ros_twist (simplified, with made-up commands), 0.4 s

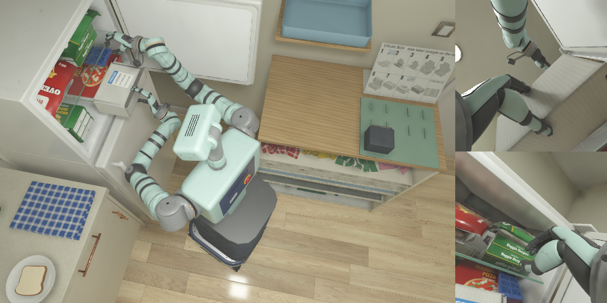R 628 -116 1396, 67 35 -65, 70 -2 71, 20, tips 12 23 104, 18 56 105, 3 56 106. L 519 -69 1234, 92 32 23, 20 13 -97, 66, tips 12 6 105, 17 -72 108, 3 -74 107. Base. Camera -263 325 2250, 26 -35 -90, -81 -58 -1

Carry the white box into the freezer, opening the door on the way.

right_twist: {linear: {x: 0.000, y: 0.000, z: 0.000}, angular: {x: 0.00, y: 0.00, z: 0.00}}
right_gripper: {position: 0.020}
right_thumb: {thumb_x: 0.000, thumb_y: 0.000, thumb_z: 0.000}
right_index: {index_x: 0.000, index_y: 0.000, index_z: 0.000}
right_middle: {middle_x: 0.000, middle_y: 0.000, middle_z: 0.000}
left_twist: {linear: {x: 0.011, y: -0.008, z: 0.001}, angular: {x: -0.01, y: 0.00, z: 0.01}}
left_gripper: {position: 0.051}
left_thumb: {thumb_x: 0.000, thumb_y: 0.000, thumb_z: 0.000}
left_index: {index_x: 0.000, index_y: 0.000, index_z: 0.000}
left_middle: {middle_x: 0.000, middle_y: 0.000, middle_z: 0.000}
cmd_vel: {linear: {x: 0.000, y: 0.000}, angular: {z: 0.000}}
